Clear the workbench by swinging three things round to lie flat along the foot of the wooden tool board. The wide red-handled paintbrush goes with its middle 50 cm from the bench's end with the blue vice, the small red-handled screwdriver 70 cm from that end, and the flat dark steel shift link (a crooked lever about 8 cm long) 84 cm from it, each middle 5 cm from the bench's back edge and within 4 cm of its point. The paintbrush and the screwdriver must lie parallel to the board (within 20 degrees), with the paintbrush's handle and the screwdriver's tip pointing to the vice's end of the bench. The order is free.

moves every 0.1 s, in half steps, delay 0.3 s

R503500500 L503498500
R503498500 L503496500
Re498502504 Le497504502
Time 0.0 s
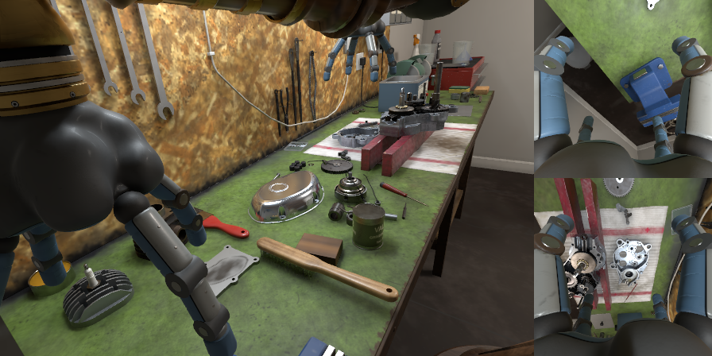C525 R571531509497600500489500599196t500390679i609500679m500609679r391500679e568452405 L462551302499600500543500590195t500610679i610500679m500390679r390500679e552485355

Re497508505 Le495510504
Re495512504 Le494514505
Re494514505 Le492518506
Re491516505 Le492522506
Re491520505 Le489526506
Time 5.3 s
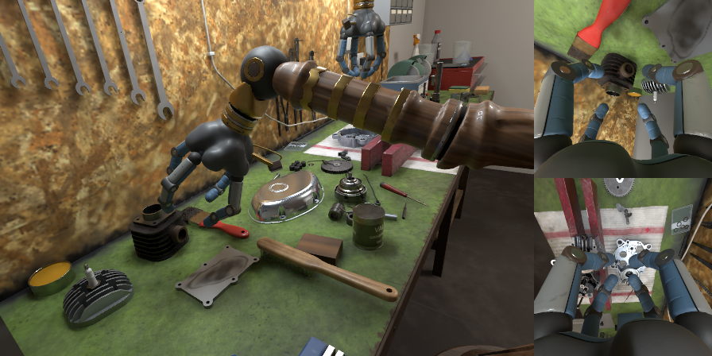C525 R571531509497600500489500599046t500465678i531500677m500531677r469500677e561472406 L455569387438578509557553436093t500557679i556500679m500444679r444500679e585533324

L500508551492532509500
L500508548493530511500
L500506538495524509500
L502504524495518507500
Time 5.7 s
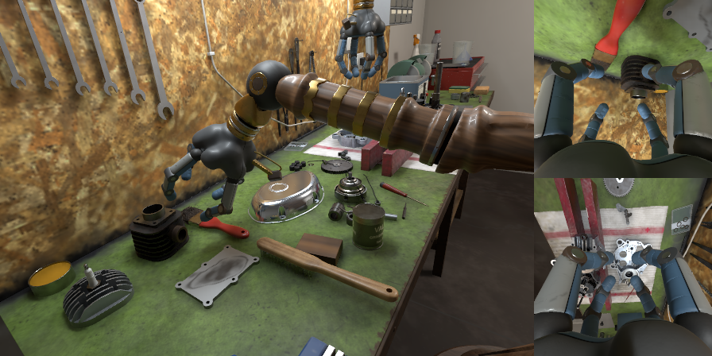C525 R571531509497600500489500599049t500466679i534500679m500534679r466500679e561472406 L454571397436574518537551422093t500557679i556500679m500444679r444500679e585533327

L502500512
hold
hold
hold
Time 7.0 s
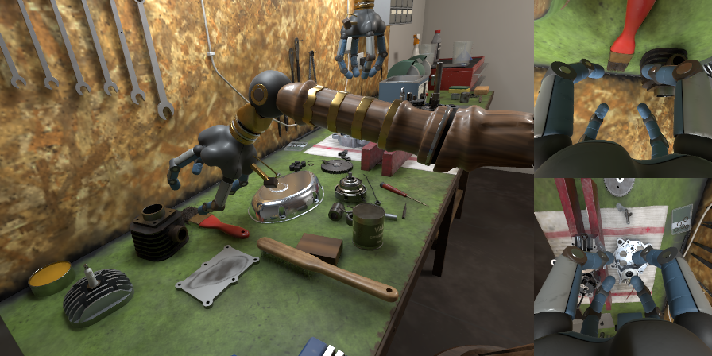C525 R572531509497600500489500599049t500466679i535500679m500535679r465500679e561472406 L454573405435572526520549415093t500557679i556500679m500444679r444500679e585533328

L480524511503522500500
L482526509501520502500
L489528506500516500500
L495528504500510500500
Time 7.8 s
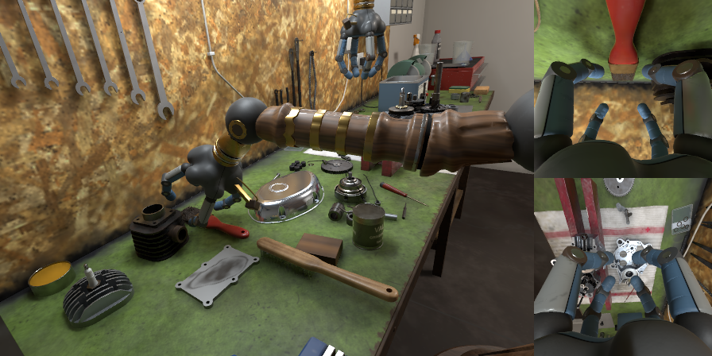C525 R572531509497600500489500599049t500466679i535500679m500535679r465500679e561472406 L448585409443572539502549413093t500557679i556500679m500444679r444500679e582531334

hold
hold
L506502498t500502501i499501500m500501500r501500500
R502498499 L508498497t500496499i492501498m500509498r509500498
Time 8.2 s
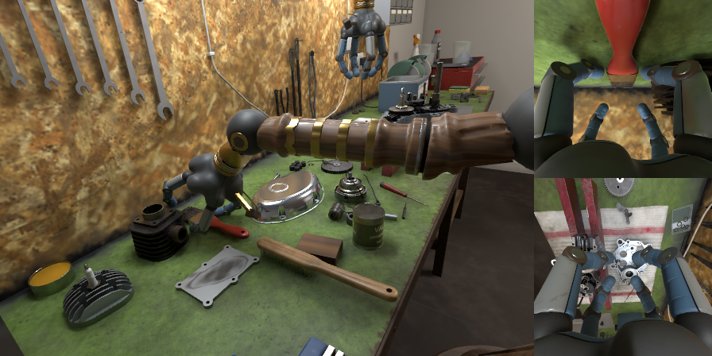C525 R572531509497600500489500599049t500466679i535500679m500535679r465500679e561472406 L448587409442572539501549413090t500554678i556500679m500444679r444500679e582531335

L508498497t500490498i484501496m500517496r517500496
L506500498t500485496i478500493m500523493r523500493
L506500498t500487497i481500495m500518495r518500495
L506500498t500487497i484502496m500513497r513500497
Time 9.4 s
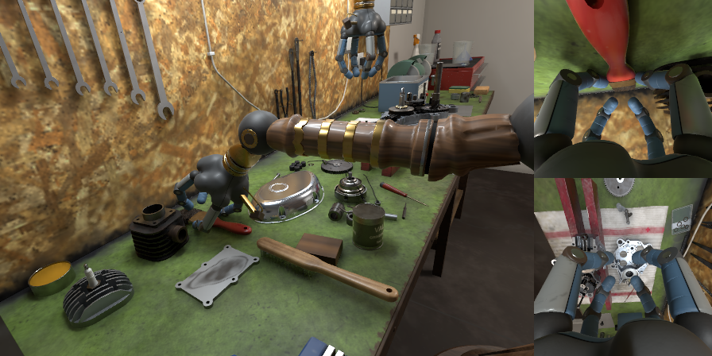C525 R572531509497600500489500599049t500466679i535500679m500535679r465500679e561472406 L450589409438571532498540408048t500542677i539491676m500473672r474500672e584531333

Lt500498499i499512500m500491503r491500503
Lt500498500i500512501m500493503r493500503
L502504499t500495498i497513499m500499500r499500500
L502492499t500491497i493515498m500505498r505500498
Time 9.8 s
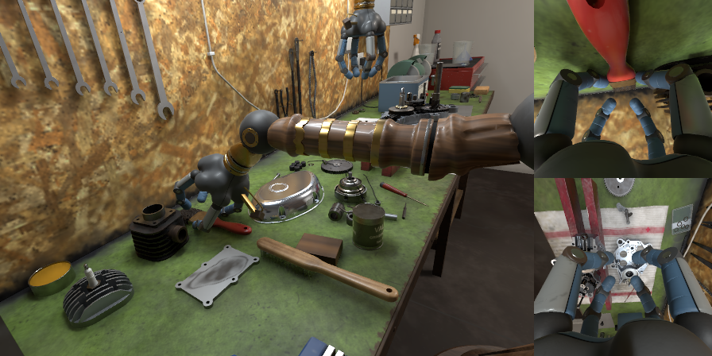C525 R572531509497600500489500599049t500466679i535500679m500535679r465500679e561472406 L450589409438571532499540408057t500543678i540492677m500466675r466500675e584531334

L502476499t500490497i491515497m500507497r507500497
L503458498t500487495i488513496m500507497r507500497
L503448498t500489496i485504494m500505498r505500498
L503450498i486504495m500502499r502500499e504496517
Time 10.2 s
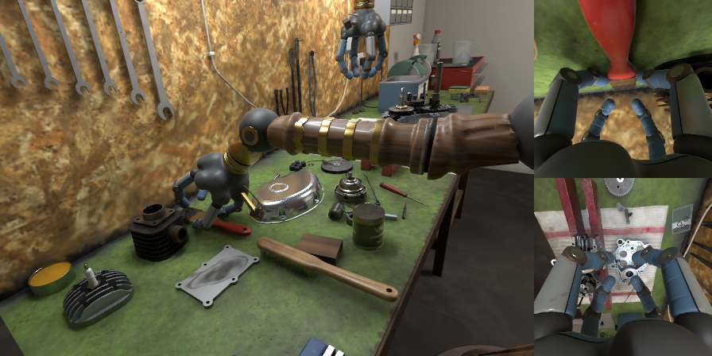C525 R572531509497600500489500599049t500466679i535500679m500535679r465500679e561472406 L450587409438572532499540408058t500544678i542496678m500467675r467500675e584531334

L503460498t500491497i487504496m500499501r499500501
L503478500i491507497m500498501r498500501
Lt500507504i510502505m500486506r486500506
Lt500508504m500487505r487500505
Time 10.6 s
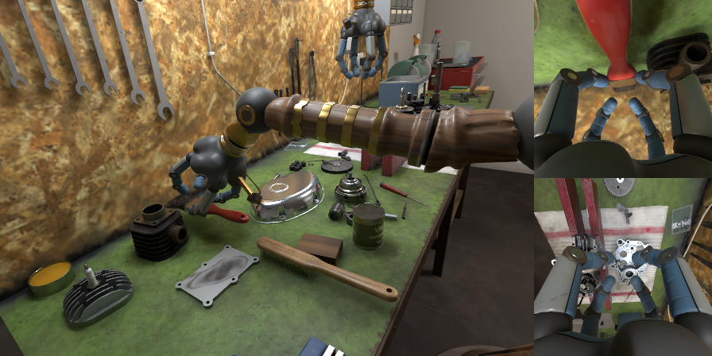C525 R572531509497600500489500599049t500466679i535500679m500535679r465500679e561472406 L450577409438572533499541409046t500536675i533498674m500471673r471500673e584531334

Li511500504
hold
hold
hold
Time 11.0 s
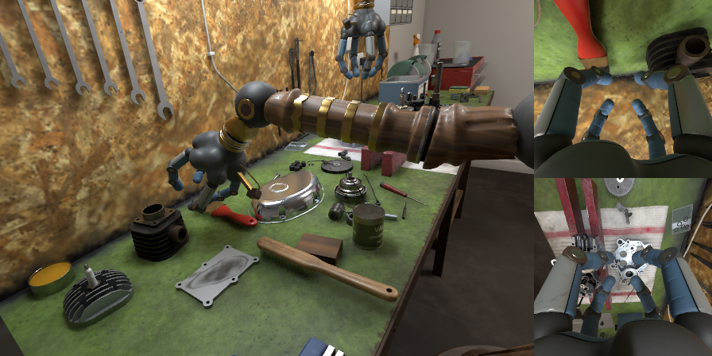C525 R572531509497600500489500599049t500466679i535500679m500535679r465500679e561472406 L450576409438572533499540409065t500543679i542500679m500458679r458500679e584531334

hold
Lt500503500i503500500m500497500r497500500
Lt500508500i508500500m500491500r491500500
Lt500513500i513500500m500487500r487500500
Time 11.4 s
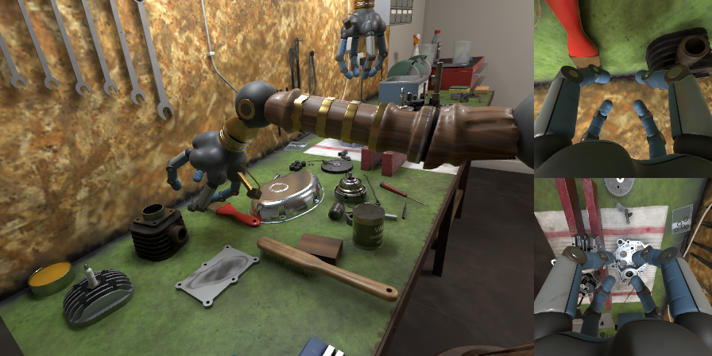C525 R572531509497600500489500599049t500466679i535500679m500535679r465500679e561472406 L450576409438572533499540409067t500544679i543500679m500457679r457500679e584531334

hold
hold
hold
L503498500
L506502511498500494500
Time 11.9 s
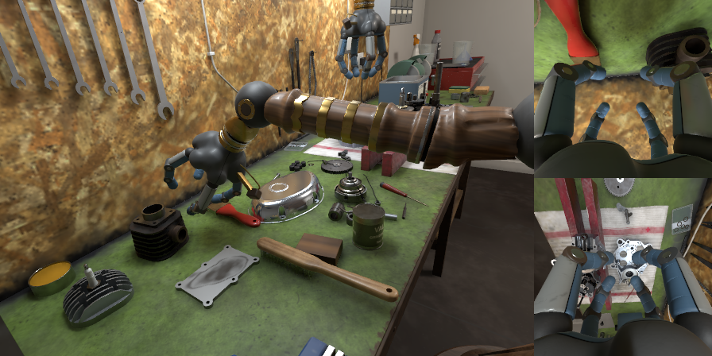C525 R572531509497600500489500599049t500466679i535500679m500535679r465500679e561472406 L450576409438572533499541409092t500556679i556500679m500444679r444500679e584531334

L510506523496502485500
L513508536494502479500
L514510543493502475500
L515510547492502473500
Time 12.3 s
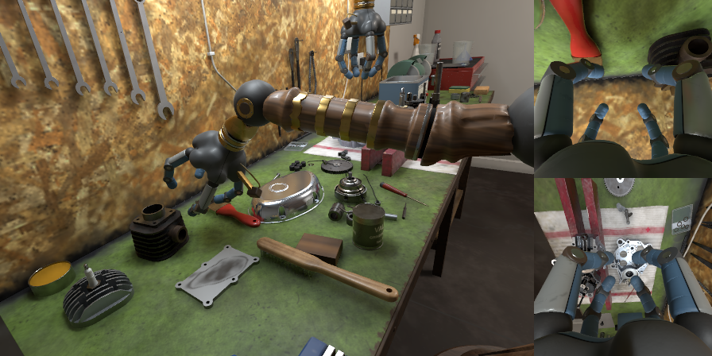C525 R572531509497600500489500599049t500466679i535500679m500535679r465500679e561472406 L451577412444576532501539408093t500556679i556500679m500444679r444500679e584530340

L516514543492502473500
L513520536494504479500
L509528524496502485500e473470550
L506532511498500491500e482482529
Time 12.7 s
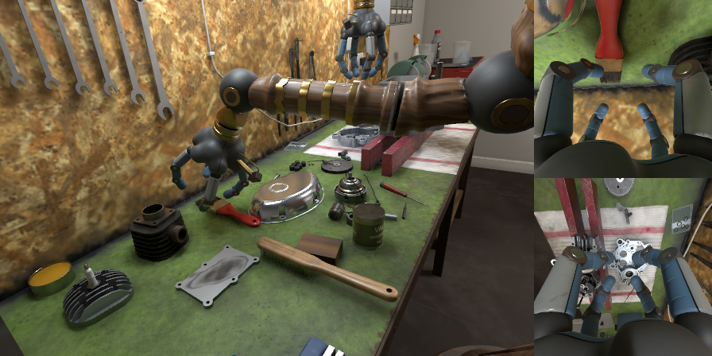C525 R572531509497600500489500599049t500466679i535500679m500535679r465500679e561472406 L454581423460587528506533406093t500556679i556500679m500444679r444500679e579522359

L504530502e487492513
L503520498
hold
hold
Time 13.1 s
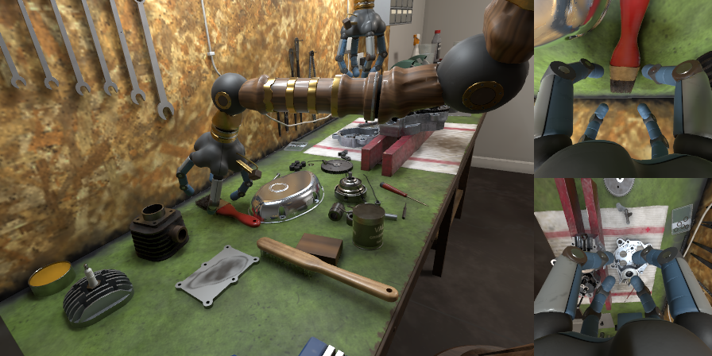C525 R572531509497600500489500599049t500466679i535500679m500535679r465500679e561472406 L455588425465590527507531405093t500556679i556500679m500444679r444500679e576519365

hold
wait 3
L499500498500500500500
hold
hold
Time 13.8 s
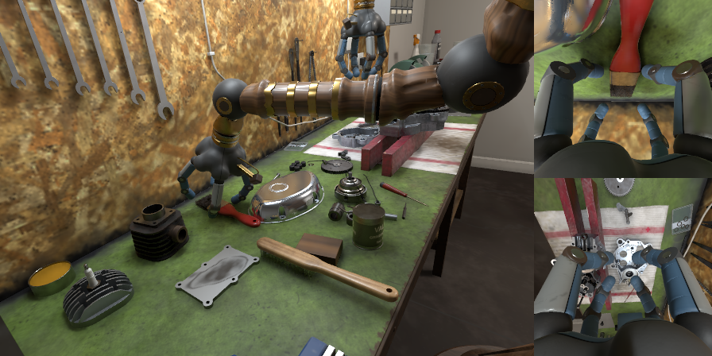C525 R572531509497600500489500599049t500466679i535500679m500535679r465500679e561472406 L455588425465590527507531405092t500556679i556500679m500444679r444500679e576519364

L502498499
hold
L503500498t500499500i498500500m500502500r502500500
L505500496t500494499i491500498m500509498r509500498
L506500495t500490498i485500497m500515497r515500497
L505502496t500485496i479500494m500521494r521500494
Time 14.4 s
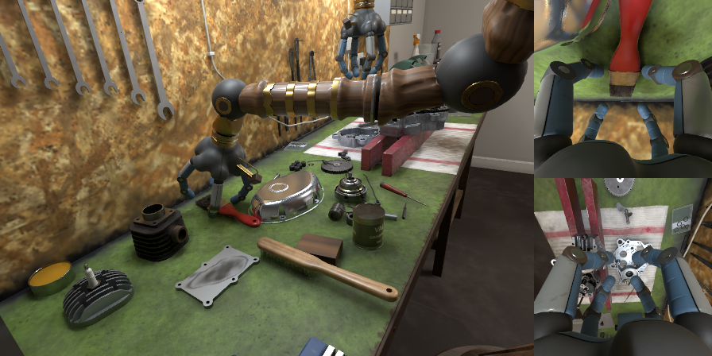C525 R572531509497600500489500599049t500466679i535500679m500535679r465500679e561472406 L455589425465590527507531405092t500556679i556500679m500444679r444500679e576519365

L505500496t500489497i486500496m500515496r515500496
L505500496t500489497i486502496m500512496r512500496
L506502498498500501500i488503497
L506506501494500505500t500489497i484504496m500507498r507500498
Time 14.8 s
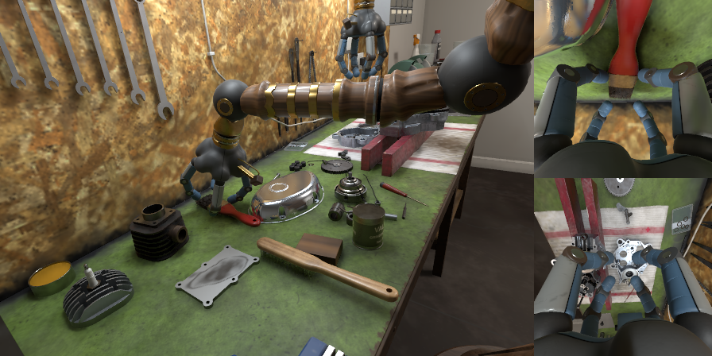C525 R572531509497600500489500599049t500466679i535500679m500535679r465500679e561472406 L456589424465590527507531405062t500545677i543497676m500463674r463500674e576519364

L504508502491500507500i485506496
L505512503491500507500i485508496m500504500r504500500
L502512503494500505500t500491497i487511496
L501510502497498502500
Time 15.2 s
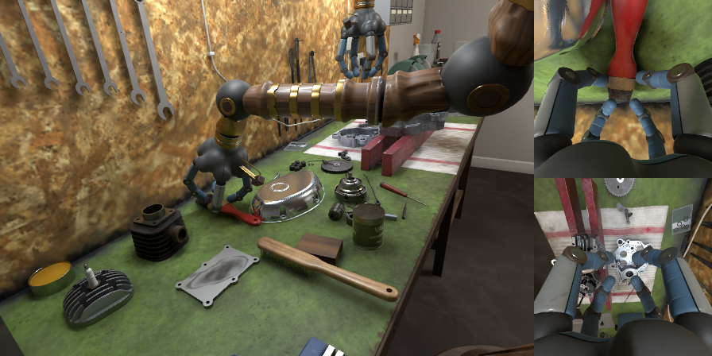C525 R572531509497600500489500599049t500466679i535500679m500535679r465500679e561472406 L456589424463590524505528404051t500542676i540492675m500471672r471500672e577520363

L500510500t500490497i490514498
L500510500500498503500
hold
Li492516498
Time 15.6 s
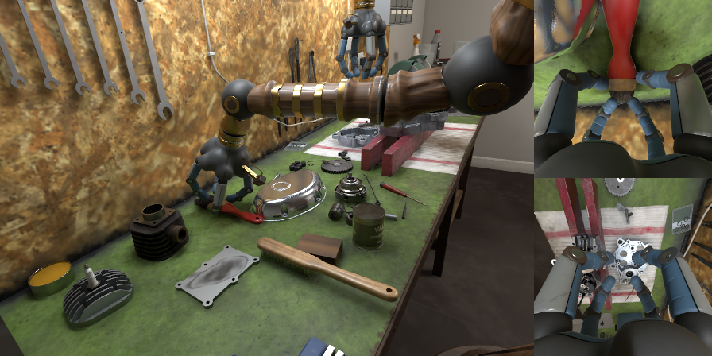C525 R572531509497600500489500599049t500466679i535500679m500535679r465500679e561472406 L457590424462590521504525403050t500543677i537491674m500473672r473500672e577520363

Lm500499501r499500501
L500502497t500490497i494516499m500498501r498500501
L500486497
L505468496t500491497i494517499m500498501r498500501
L509452493t500492497i492514497m500497501r497500501
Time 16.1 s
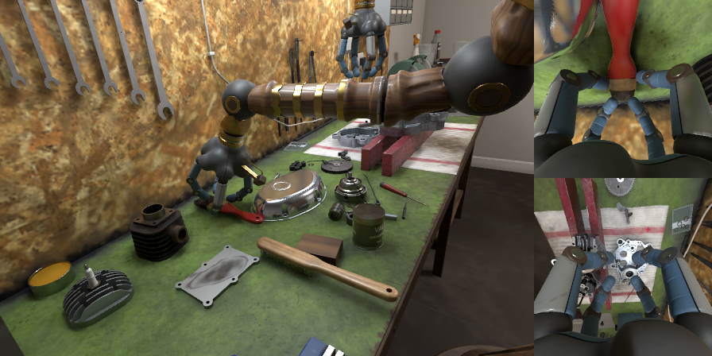C525 R572531509497600500489500599049t500466679i535500679m500535679r465500679e561472406 L457590424461590521504525403051t500544677i537491674m500472673r472500673e577520363

L514448492t500494498i490510496m500496501r496500501e509498505
L513454490t500496499i490507496m500495502r495500502e509496508
L509470493t500495499m500497501r497500501
L505488496t500494498i486506494m500501500r501500500
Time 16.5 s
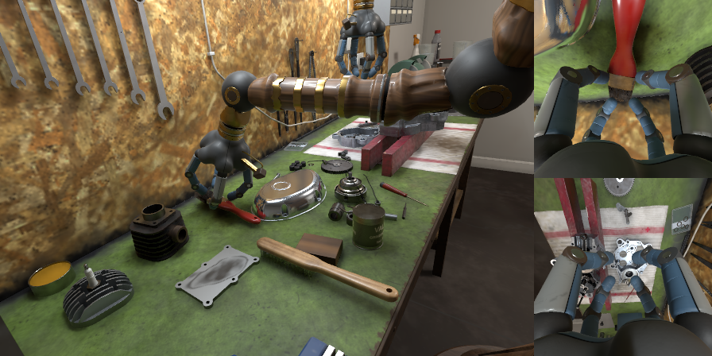C525 R572531509497600500489500599049t500466679i535500679m500535679r465500679e561472406 L457583424461589521505525403052t500542677i544498678m500470674r470500674e580521362

Li485506494m500503499r503500499
Lt500490497i482506493m500506498r506500498
Li483507494m500504499r504500499
L503496500500504500500t500492498i485507495m500502500r502500500
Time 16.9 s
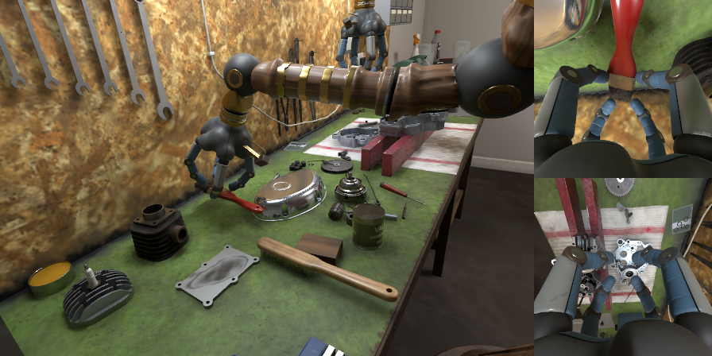C525 R572531509497600500489500599049t500466679i535500679m500535679r465500679e561472406 L459578422461589521505525403055t500542677i543498678m500468674r468500675e581521362

L504496505500512500500t500494499i488508496m500497501r497500501
L505496509500520503500t500497500i491508498m500494503r494500503
L504496512500528503500t500498500i494507498m500492503r492500503
L506496513500534503500t500499500i495506499m500492503r492500503
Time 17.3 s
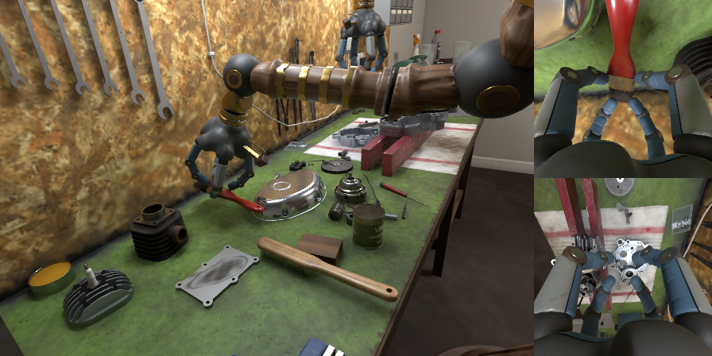C525 R572531509497600500489500599049t500466679i535500679m500535679r465500679e561472406 L459577423461589522502525403050t500541677i543496678m500471674r471500674e580521362

L505494516500536503500t500499500i496504499m500494502r494500502
L505494516501536504500t500499500i498503499m500495502r495500502
L505494516501536504500t500499500i498502499m500496501r496500501
L505494516500536503500t500500499e482494509
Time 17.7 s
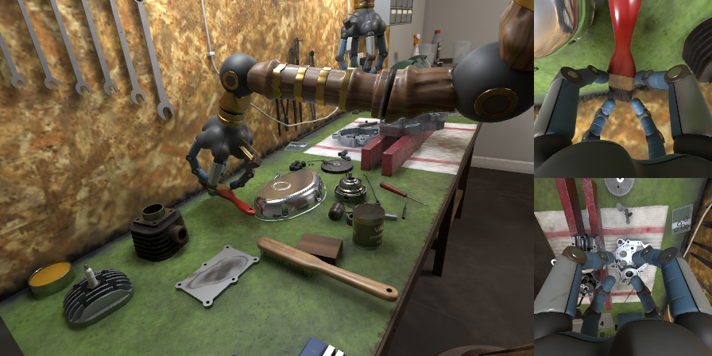C525 R572531509497600500489500599049t500466679i535500679m500535679r465500679e561472406 L460577426465589529480524405060t500542679i544498679m500463677r463500677e578522359

L505494516500534503500i498502499m500498500r498500500e480490513
L505494516500534503500e479490512
L505494516501536504500t500498500i496502499m500501500r501500500e476490512
L505492516502536503500t500494499i491501497m500506498r506500498
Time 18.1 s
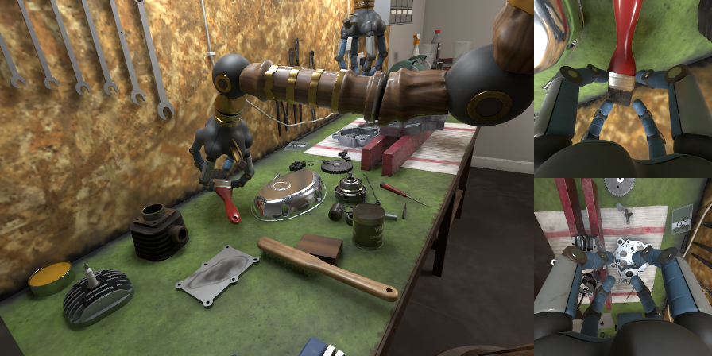C525 R572531509497600500489500599049t500466679i535500679m500535679r465500679e561472406 L461576431473588539452523415065t500544678i544498679m500459678r459500678e575522359

L504492517500536503500t500490497i485501495m500512496r512500496
L504494517500536503500t500489496i484502494m500513495r513500495
L504496517500536503500t500504501i505501502m500494502r494500502
L504496517500534503500t500508503
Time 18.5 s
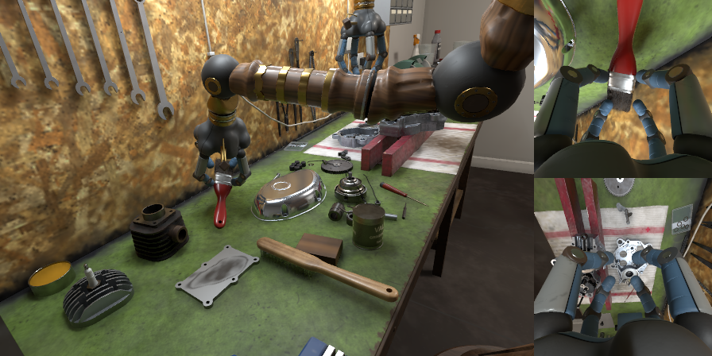C525 R572531509497600500489500599049t500466679i535500679m500535679r465500679e561472406 L462575435481587545433521429060t500541678i541499678m500461677r461500677e570520361

L503496510500520503500
L504498502501506502500
hold
hold
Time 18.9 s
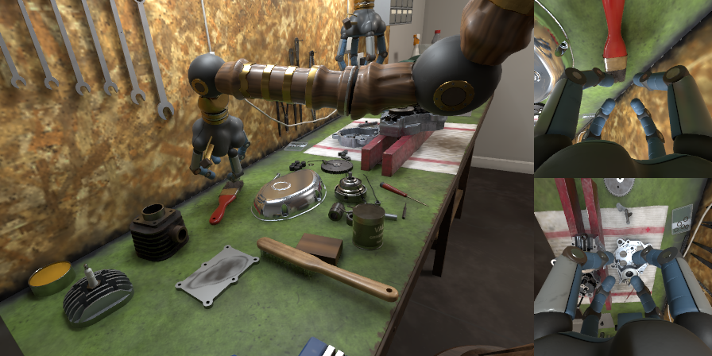C525 R572531509497600500489500599049t500466679i535500679m500535679r465500679e561472406 L462575439491587548416519449064t500542679i541500678m500459678r459500678e565518363

L502498499500500500500t500504500i505500500m500495500r495500500
Lt500509500i510500500m500490500r490500500
Lt500513500i513500500m500487500r487500500
hold
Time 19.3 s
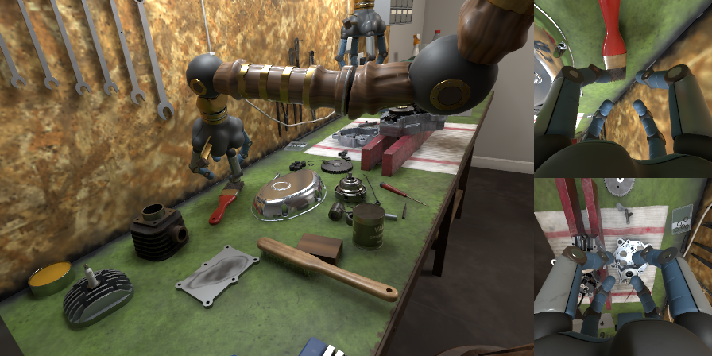C525 R572531509497600500489500599049t500466679i535500679m500535679r465500679e561472406 L463574439491587548416519450067t500544679i543500679m500457679r457500679e565518363

Lt500505500i506500500
hold
L503500498502500499500
L503504500503504495500
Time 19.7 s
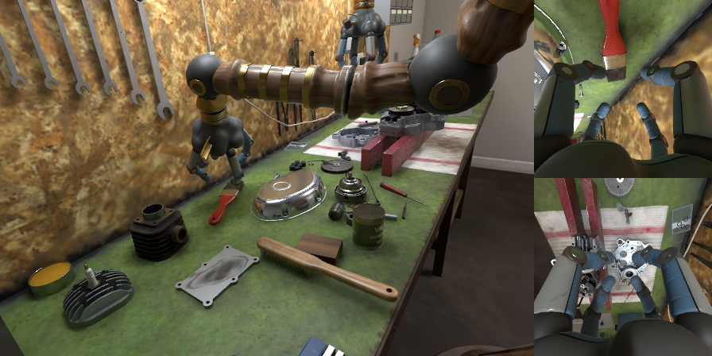C525 R572531509497600500489500599049t500466679i535500679m500535679r465500679e561472406 L463574439491587548416519450092t500556679i555500679m500445679r445500679e565518363

L503508500507508489500
L504512502510510484500
L504516502511510481500
L504518502512510483500
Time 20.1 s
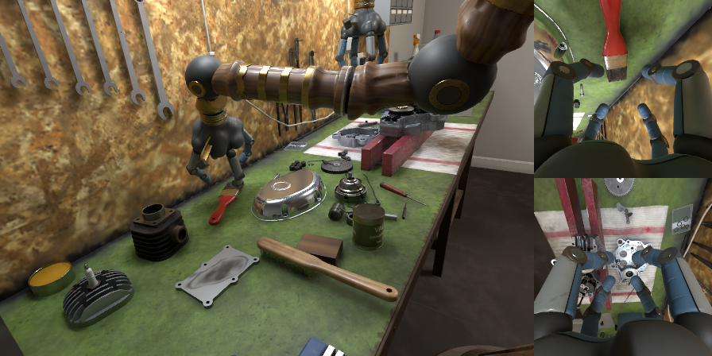C525 R572531509497600500489500599049t500466679i535500679m500535679r465500679e561472406 L463575440495587550415522452092t500556679i556500679m500444679r444500679e562517363

L504520502510510484500
L506526501508508488500
L504526502507506492500
L504530499503504495500
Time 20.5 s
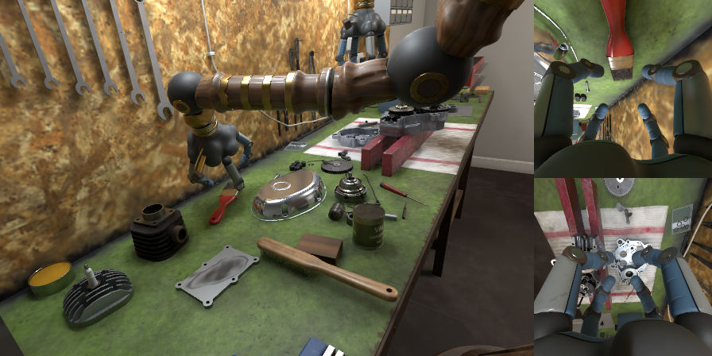C525 R572531509497600500489500599049t500466679i535500679m500535679r465500679e561472406 L464580441512581557416539462092t500556679i556500679m500444679r444500679e555513365

L502526499
L502514499
hold
hold
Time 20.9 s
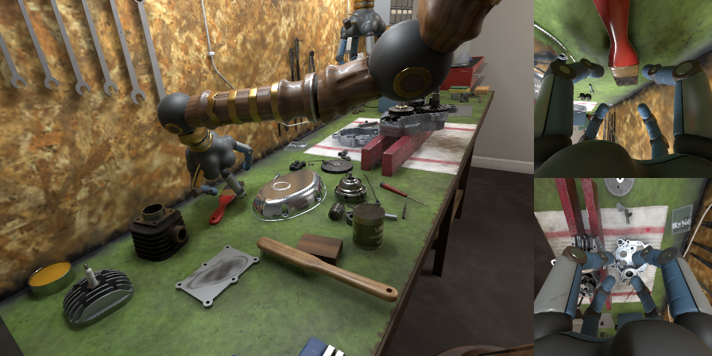C525 R572531509497600500489500599049t500466679i535500679m500535679r465500679e561472406 L465586441517579559417544466092t500556679i556500679m500444679r444500679e550511365

hold
L504500505t500499500i499500500m500501500r501500500
L505504509t500498500i497500500m500503500r503500500
Lt500493499i490500498m500510498r510500498
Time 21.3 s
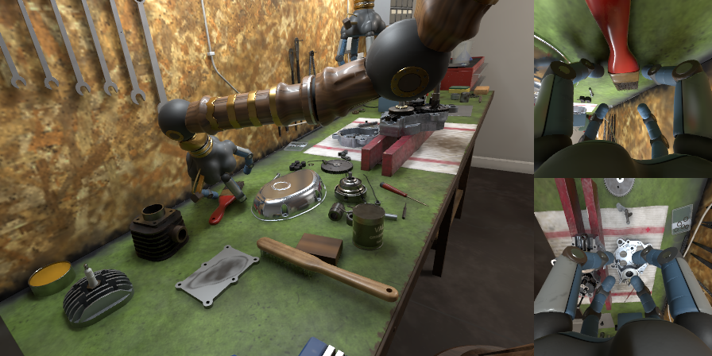C525 R572531509497600500489500599049t500466679i535500679m500535679r465500679e561472406 L465587441517579559417543466092t500556679i556500679m500444679r444500679e550512365

L504504499t500491498i486500497m500514497r514500497
L502504496t500486496i480500494m500520494r520500494
L502502496t500489497i485500496m500514496r514500496
L505502496502500506500t500489497i485502496m500512497r512500497
